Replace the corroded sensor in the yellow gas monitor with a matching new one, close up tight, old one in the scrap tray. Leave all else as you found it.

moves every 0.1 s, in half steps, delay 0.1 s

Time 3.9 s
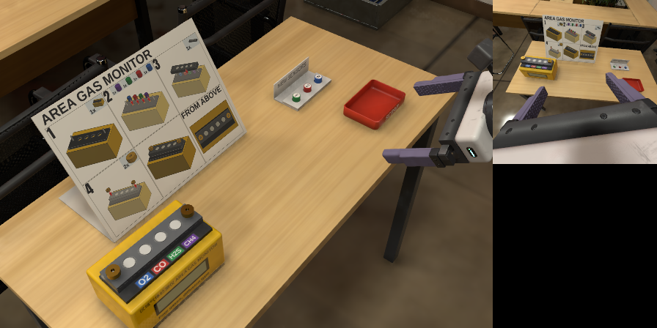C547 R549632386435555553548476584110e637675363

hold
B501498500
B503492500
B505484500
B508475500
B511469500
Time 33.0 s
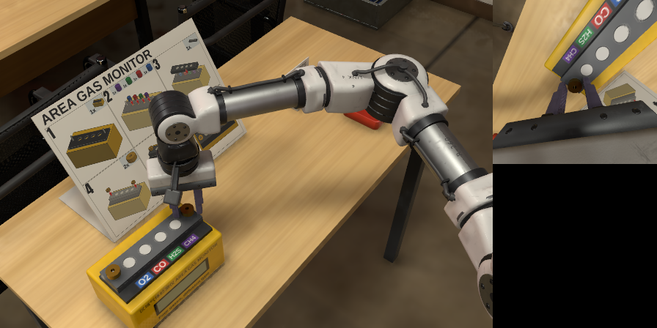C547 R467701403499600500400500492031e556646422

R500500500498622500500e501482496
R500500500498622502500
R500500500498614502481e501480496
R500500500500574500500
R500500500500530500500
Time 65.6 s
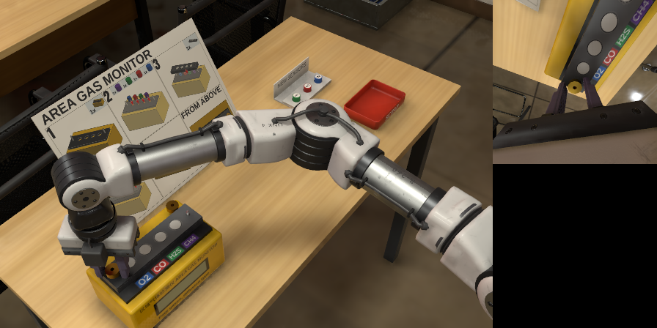C547 R438701371500600500599500483031e523651402

R500498500500622500500e498492498
R500500500498622500500
R500500500498624500500e502494500
R500502500498624500500
R500500500498622500500e498488498
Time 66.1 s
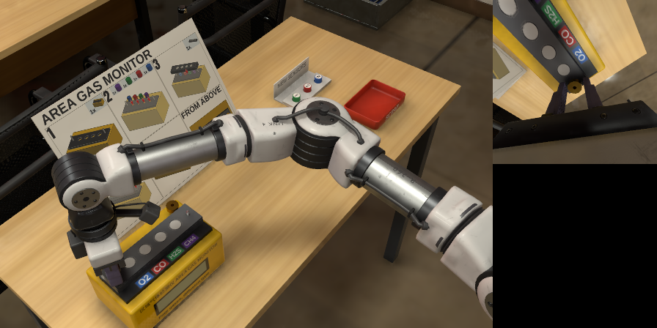C547 R438701371500600500529500404031e523650402

R500500498498622500500
R500498500498624500500e500488498
R500500500498622500500
R500500500498622500500e504490501
R500500500498622500500
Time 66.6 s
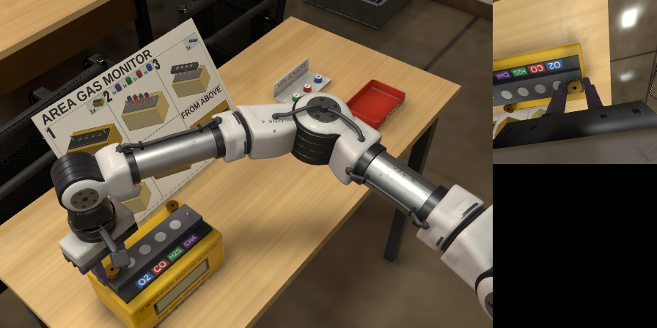C547 R438701371500600500427500431031e523647401

R500498500500624500500e502488498
R500500500500624500500
R500500500498622502500e502488500
R500500500498622502500
R500498500498614500481e502486498
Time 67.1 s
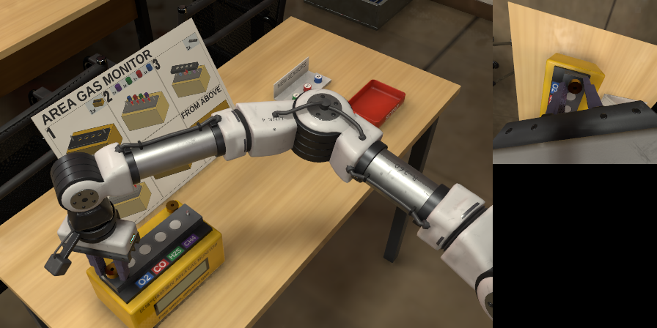C547 R438701371500600500406500534031e523645401

R500500500498574500500
R500500500500530500500
R500500500
R500500500500492500500
R500500500502450500500
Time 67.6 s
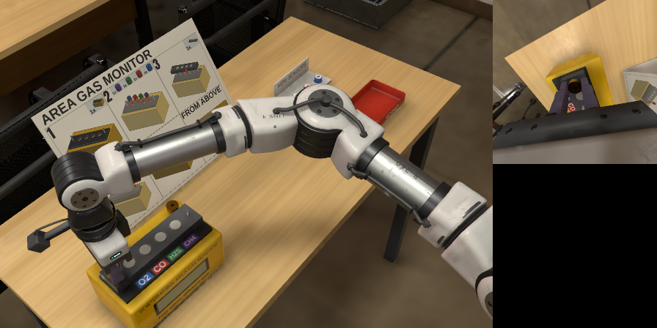C547 R438701371500600500438500579024e523643401

R500500500502404500500e502508502
R500500500502382500500
R500500500502378500500e502508502
R500500500502378500500
R500500500502376500500e502508502
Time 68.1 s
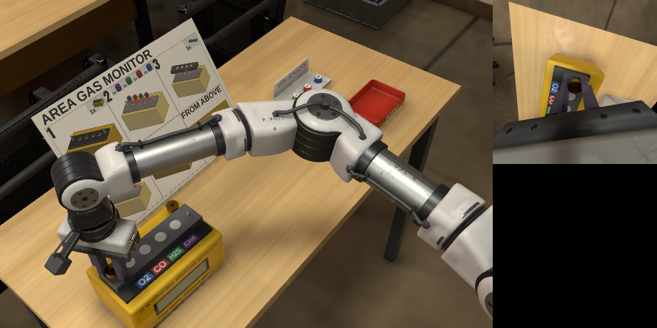C547 R438701371500600500401500512024e523645401

R500500500502376500500
R500500500502378500500e502508502
R500500500502378500500
R500500500502376500500e500504500
R498502500502376500500
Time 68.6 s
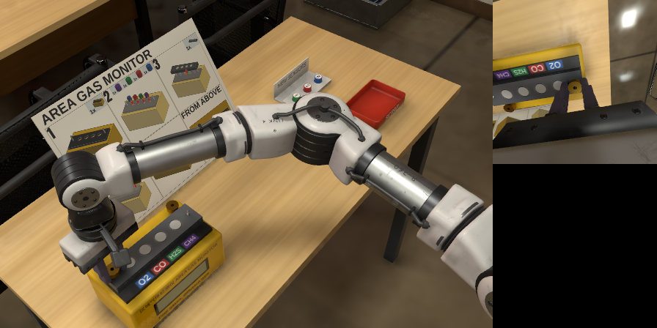C547 R438701371500600500445500417024e523648401

R498502500502378500500e500506500
R498502500502378500500
R498502500502376500500e502502500
R498502500504376503500
R498502500504376503500
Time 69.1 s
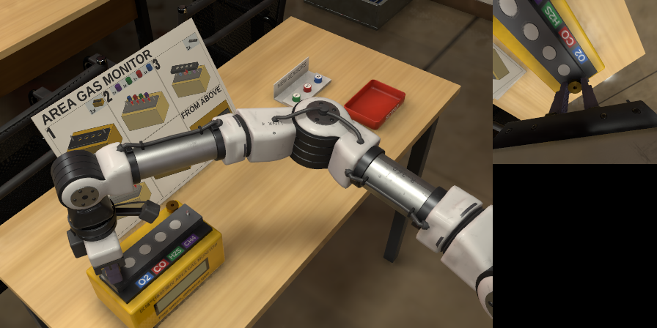C547 R438701371501600499550499413024e523650401

R498502498502378502500e498502500
R500502498502378500500
R500502498502376500500
R500502498502376500500e498506500
R500502498502376502500
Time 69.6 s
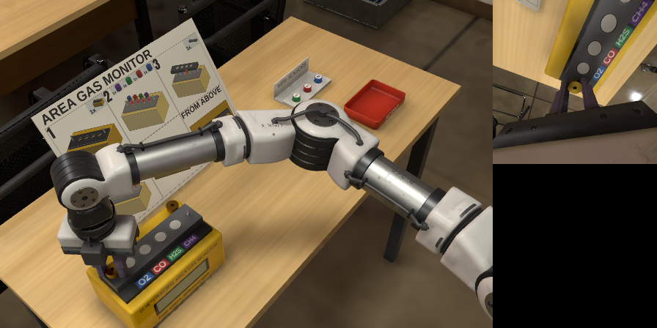C547 R438701371501600500600499506024e522651401

R500500498502378502500e500504502
R500500498502378500500e498502500
R500500498500376500500
R500498500500376500500e500498500
R500496500502386500500
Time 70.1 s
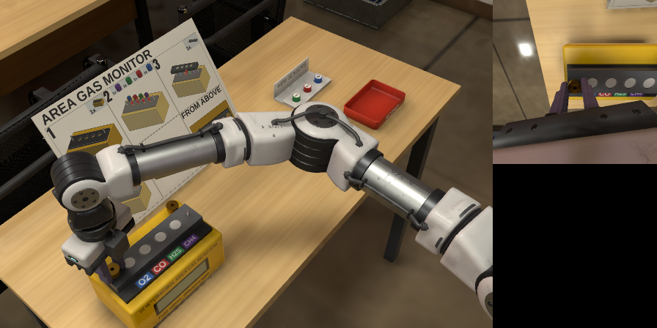C547 R438701371500600500539500592024e522653402

R500496500502426500500
hold
hold
R502500500500500500500
hold
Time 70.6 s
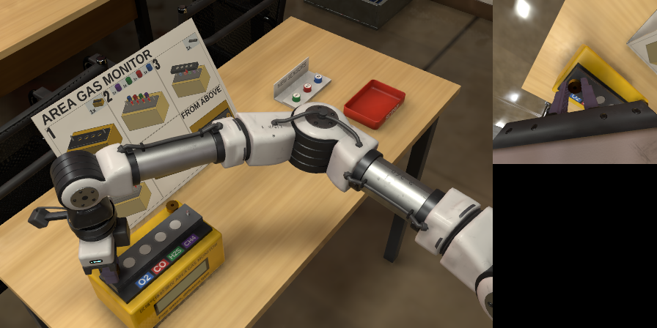C547 R438700371500600500485500599024e522652401

hold
R500488500500512500500
R498478502500530500500
R495480503498566500500e499486496
R493490507498598500500e499488496
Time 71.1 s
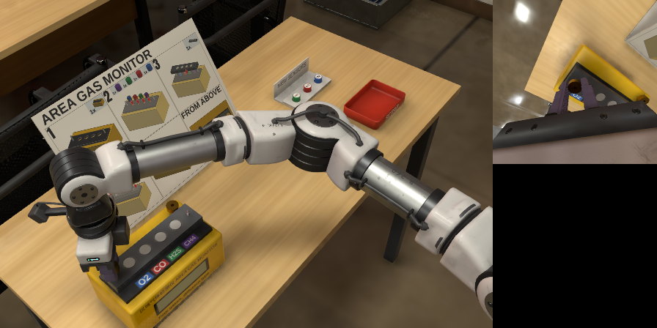C547 R438698371500600500495500600024e522651401

R491496509498614500500e497494495
R491498509498618500500e497496495
R493500509498620500500e495494495
R493500509500620500500e497496495
R493500509500618500500e497496495
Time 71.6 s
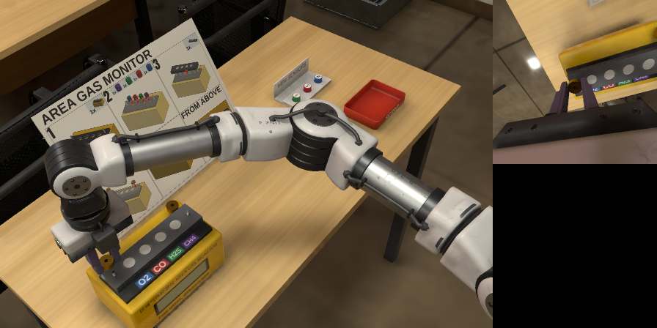C547 R436697373500600500580500560024e521649400

R491502507498618500500e493494493
R491500507498618500500e495494493
R491500507498618500500e495496493
R493500507498620500500e497498495
R493500509498620500500e497496495
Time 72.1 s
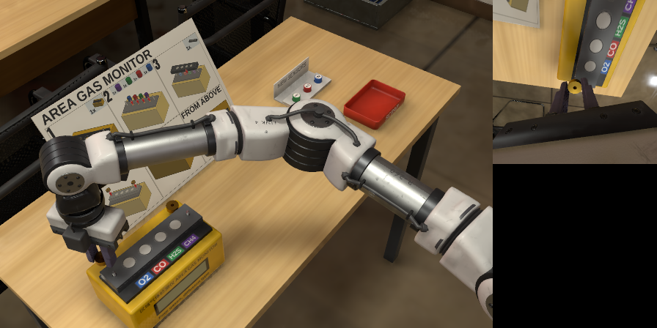C547 R433697375500600500591500459024e520648398

R491500509498618500500e495492493
R491500509498618500500
R491502509500620500500
R493504507500620500500e499498496
R493508507498618500500e497496495
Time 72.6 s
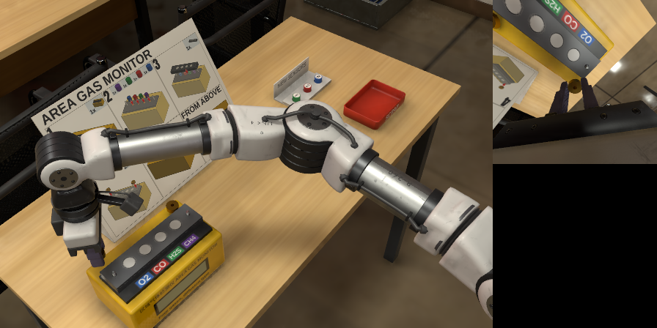C547 R431697378500600500506500400024e519648397

R493516509498612502500e494500497
R493538507498578502500
R495552503500540500500
R500546502500514500500
R500530500500504500514
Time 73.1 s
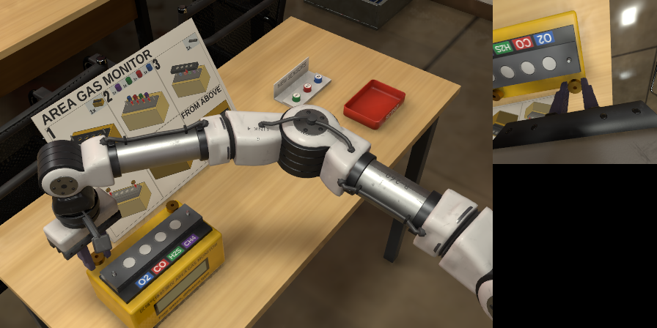C547 R429705379500600500433500425024e518650396

R502514500500500500512
R500504498500500500500
hold
hold
hold
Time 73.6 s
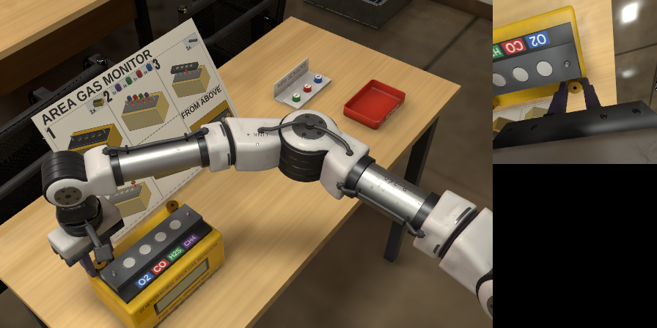C547 R429708379500600500432500427035e518652397

hold
hold
hold
hold
R500482500
R502464500498504502529
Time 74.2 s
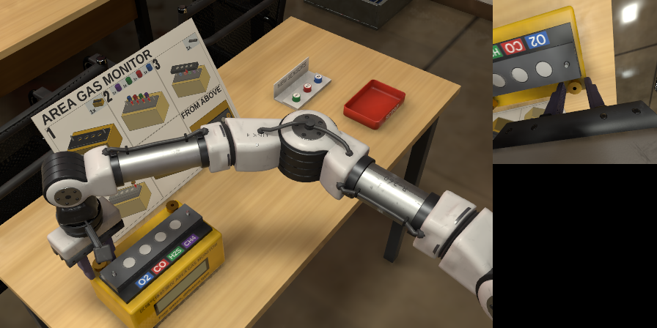C547 R429708379500600500432500427036e518652397

R512444504491526509500e525474524
R523436508479552515500e555476551
R537444512465578519500e580492573
R546462515451594517500e602518584
R554480518439602513500e620544587
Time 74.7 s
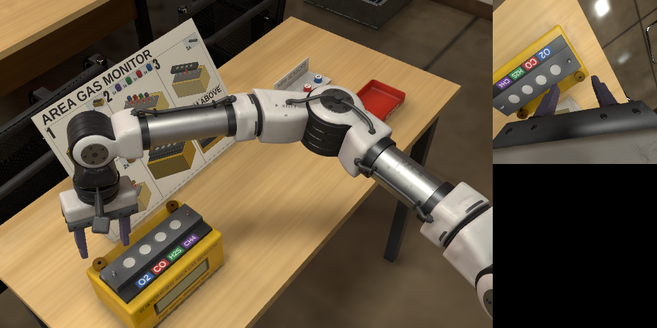C547 R435695381486598485409482463064e528648406

R556492519432600508500e626556578
R556506519427596501500e624572563
R552516518424588494500e615580544
R542520515436568492500
R529512510453544493500
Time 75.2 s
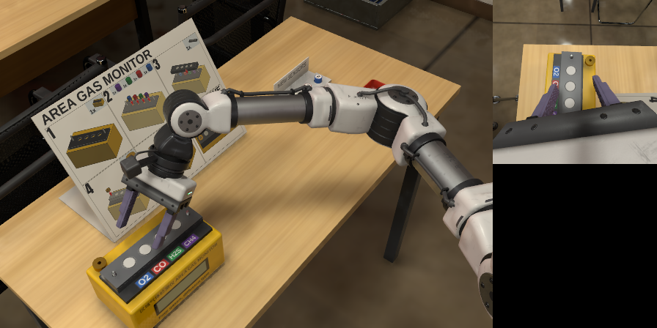C547 R449695385458578454418488556065e559663424

R516508502474522496500
hold
hold
hold
hold
R498510500
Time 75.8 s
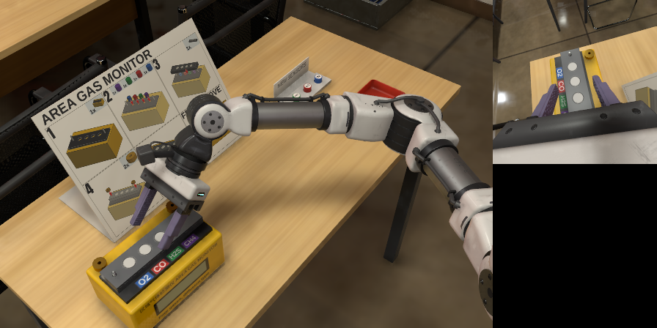C547 R451696386453572449427500568065e568670426

R498520498
R499528496
R501532496500498500500
R500528500
R500522500
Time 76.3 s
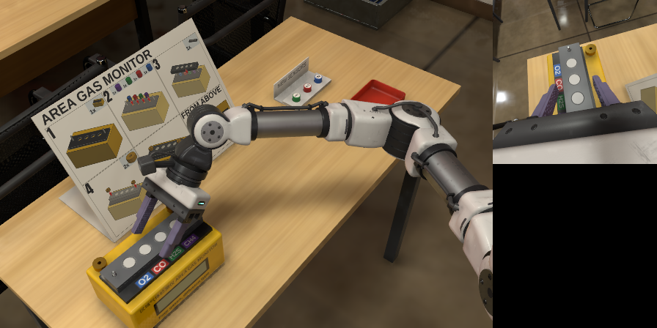C547 R451702385453572449426500567065e568673426

R500512500
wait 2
R500500500500500500460
R500500500500500500460
R500500500500500500460
hold
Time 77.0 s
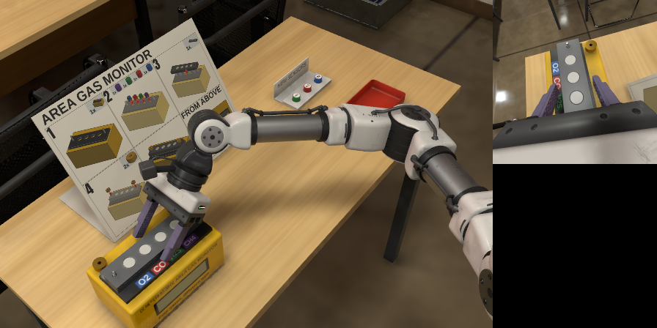C547 R451704385453572449426500567065e568675425

R500500500500500500460
R500500500500500500465
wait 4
R500488500e500486502
R500474500
R502454502
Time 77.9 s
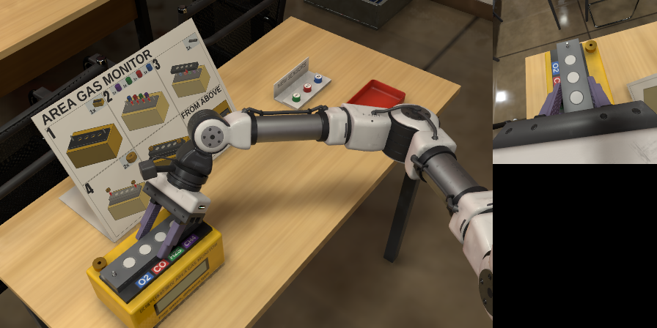C547 R451704385453572449426500567047e568674425

R509442509500502500500
R533436535500506500500
R559440562500510498500e565472512
R575448580500512498500e581476510
R580458585500512498500e582484506
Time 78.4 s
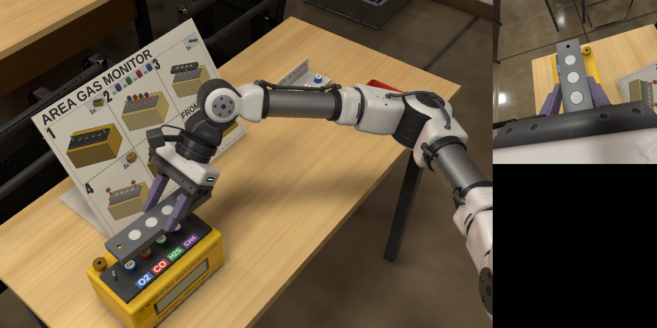C547 R457690392451572451429500570047e574667427

R581478589500512498500e583492502
R583496590500514500500e585508497
R578524585500514500500e582520492
R571556578500514500500
R560586568500514498500
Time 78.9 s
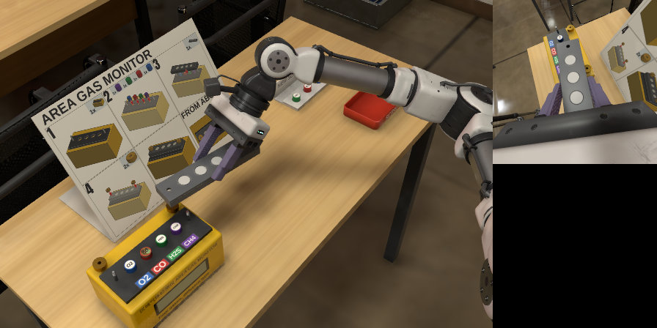C547 R478686415446573458438500579047e596667428

R550598558500516500500
R543608547500514500500e550558477
R538612542500514500500e542554476
R535608538500512500500e534552477
R531598535500512500500e528550476
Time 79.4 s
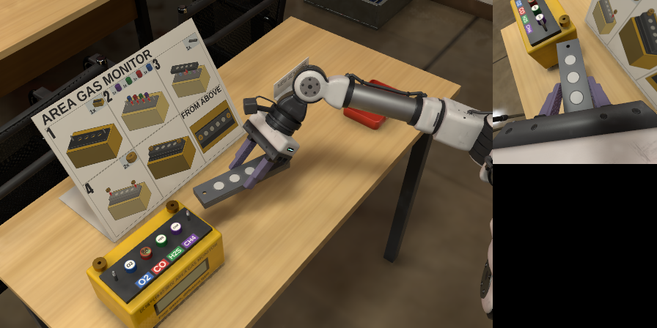C547 R491711430441572464448500586047e611682422

R522576526500508500500e519538481
R514554514500506500500
R507536507
R502526502500500500517
R500514500
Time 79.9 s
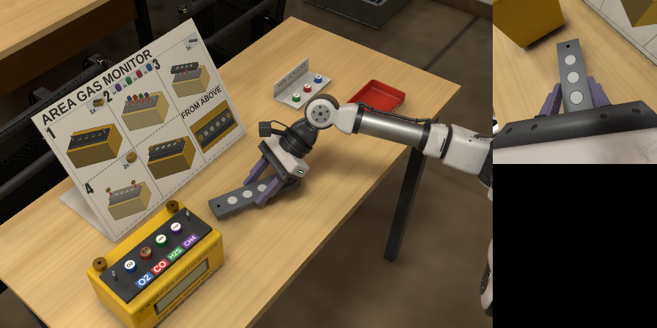C547 R496729435438572468455500589047e615692418

hold
R500504500500500498500
R500500500
hold
hold
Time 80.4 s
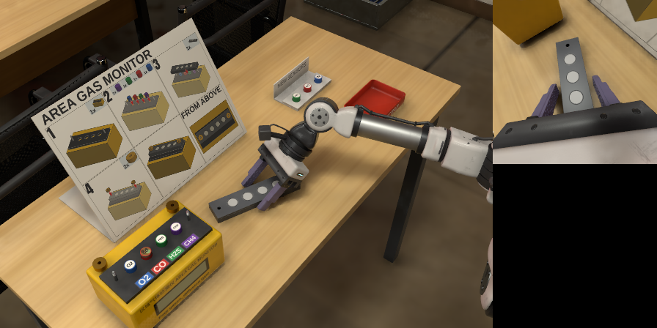C547 R496731435439572468454500589064e615692418

hold
R500482500
R498464498506496503461
R492446489531474511500
R483438479558448517500e500468512
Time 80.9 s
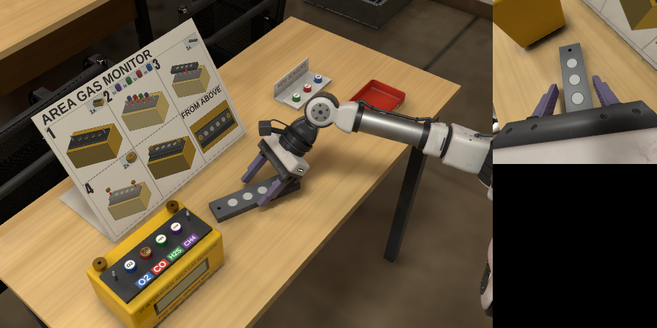C547 R495727435438572469452496587064e615691418

R478436472578430522500e498462514
R476440470586424521500e494464513
R477442468586420519500e492462513
R477442468587418515500e488460514
R475444468587416511500e483454516
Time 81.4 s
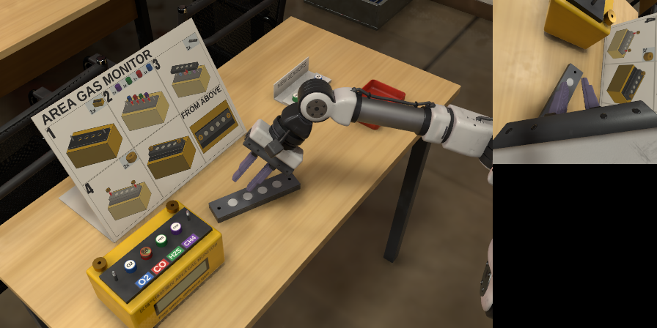C547 R490711428439578483421442518025e614682421

R475448466586416509500e481450515
R473454466586416505500e478448515
R471458463587416501500e474446514
R470464459585414497500e465438515
R468470457584414493500e461436514
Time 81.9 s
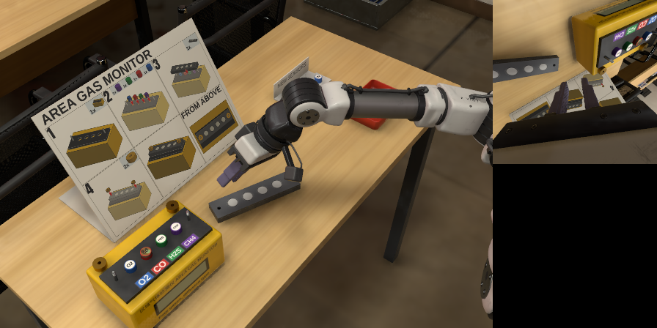C547 R484699420440580498445457428025e608669425

R467476452584414491500e452436509
R465480452585416489500e450428507
R463494448584416482500e441428503
R462496446582416478500e432422498
R462500444581414476500e427424491
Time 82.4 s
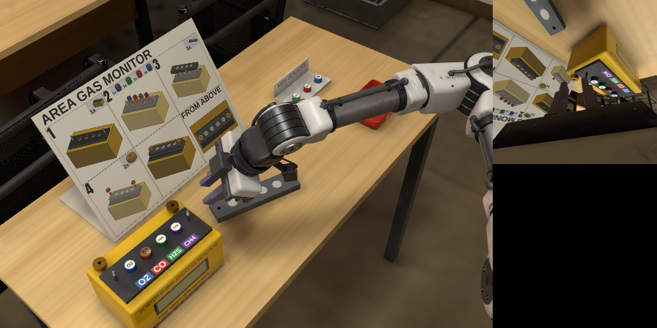C547 R475694406443581516525536410025e595651427

R460500443581414472500e418420483
R460504443581416470500
R460506443582418466500e408456480
R462508444581418462500e402490481
R462512444579420457500e401510483
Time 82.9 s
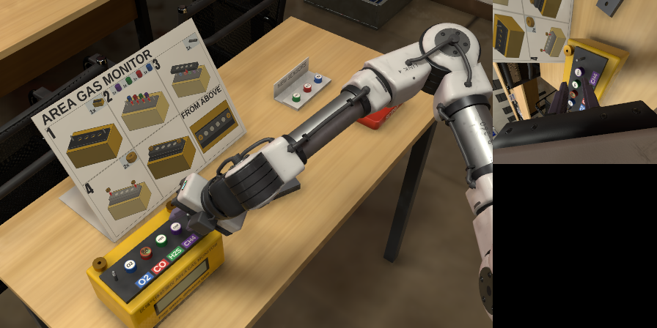C547 R465695391446577532580559494025e573633423

R462512446578422455500e401504473
R463512448574424455500e406498465
R470510457561438461500e425506472
R480508469543458470500e446508480
R490504484522478485500
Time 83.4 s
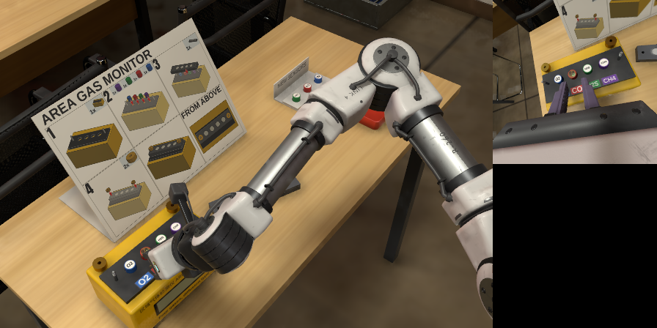C547 R456698379448573545571507570025e549634416

hold
hold
hold
hold
R492504511
R483508520500502500500
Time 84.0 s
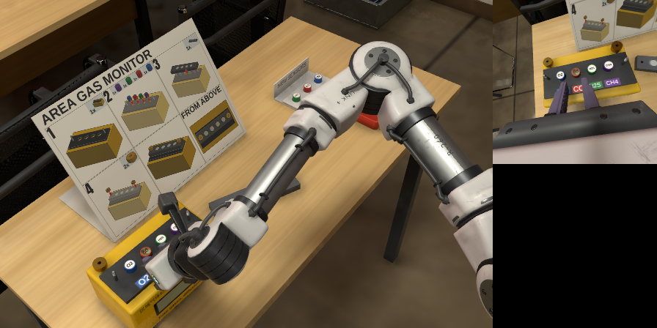C547 R455698377448572547567500574025e546634414

R477514529
R475516529
R480518525
R485518516
R490518511
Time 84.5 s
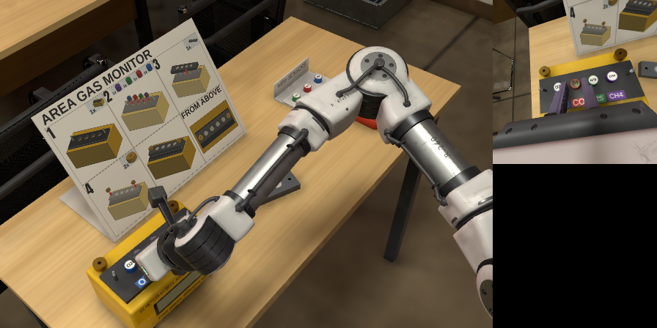C547 R450702384449572547568500574025e545637415

R493516507
hold
R498502502
hold
R500500500500502500487
hold
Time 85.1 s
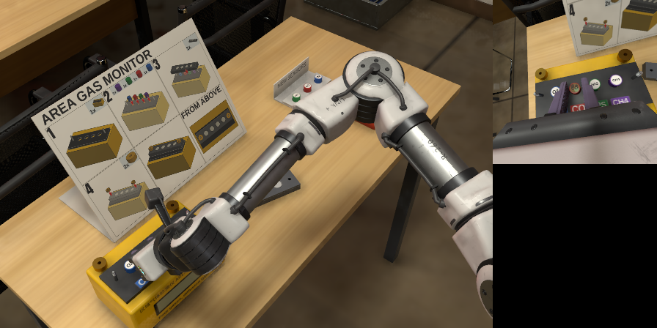C547 R448705385449572547568500574025e544639415

R500500500500500500500
hold
hold
hold
hold
R500500500500500500490
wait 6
R500488500
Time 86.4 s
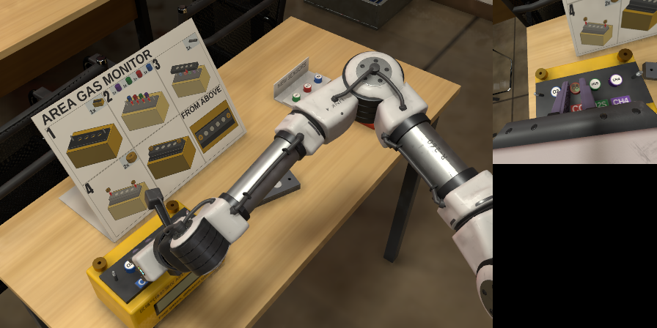C547 R448705385449572547568500573018e544640415

R504474503
R521464511500502500500
R545464525500504500500
R577476542500506498500e577472524
R599492556498508498500e599476527
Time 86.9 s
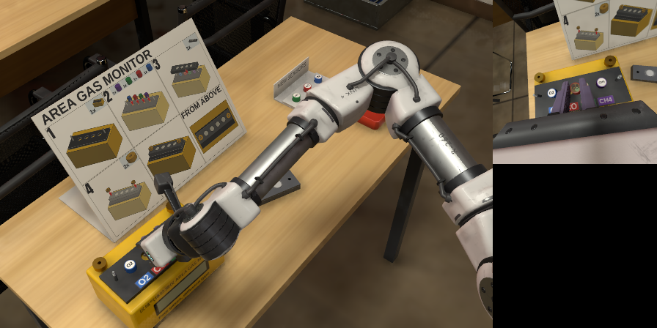C547 R455697389450572548569500572018e550636417

R610500561498508498500
R614502562498510498500e624522533
R614502564500510500500e630530526
R611502567500510500500e636520513
R606500575500510498500e634502496
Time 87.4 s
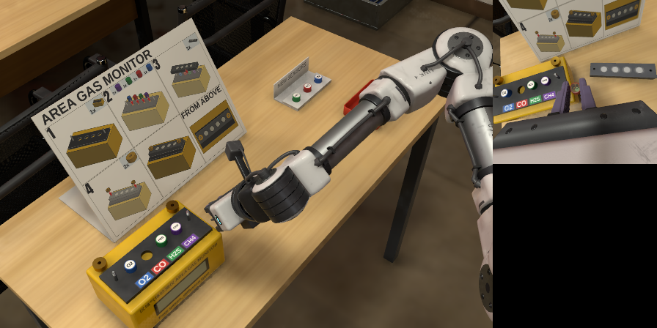C547 R483697405454572551575501566018e580636425

R603502578498510498500e636502484
R598502586500510498500e633500474
R591502593500510500500
R584500598500510500500
R577500603500510500500
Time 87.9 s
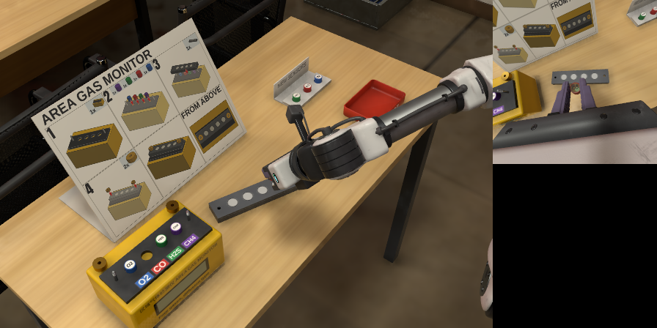C547 R508697427459573555580500560018e615637420

R573500608500510498500
R568500612500510498500
R566502611502510500500e553504470
R569506608502508500500
R571510606502508500500
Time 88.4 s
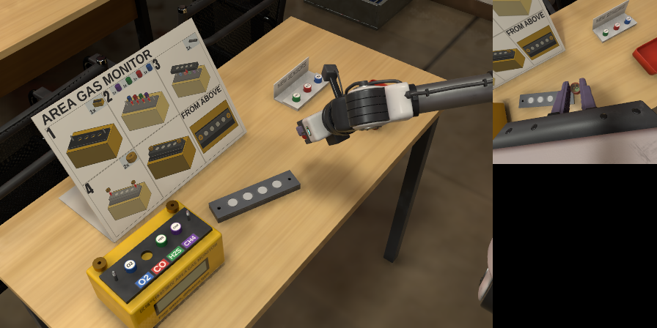C547 R526698455464573558585500553018e634639411

R575518605502510500500
R578524601502510500500
R581530595500510500500
R581536591500510500500
R584542588502510500500
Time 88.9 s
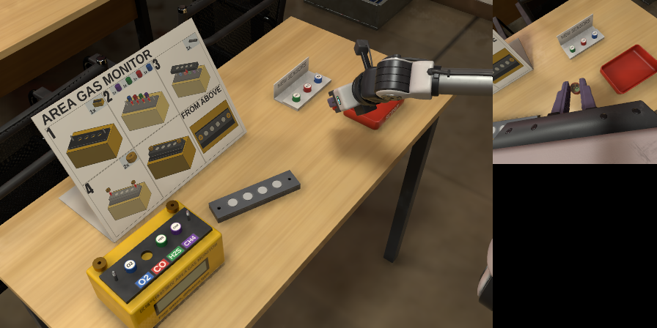C547 R545704482469573561589500546018e643644406

R584546584502510500500e513528494
R585548582502510500500e509528497
R581546577502508500500e504528501
R574542570502508500500
R555532553502506500500
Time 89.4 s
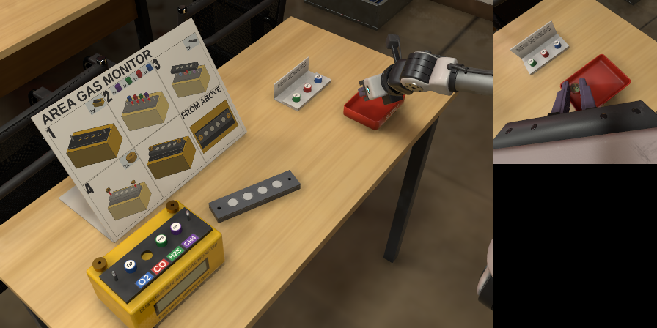C547 R566716503474572564592500538018e646652405

R533520533502504500500
R516510515
hold
hold
hold
hold
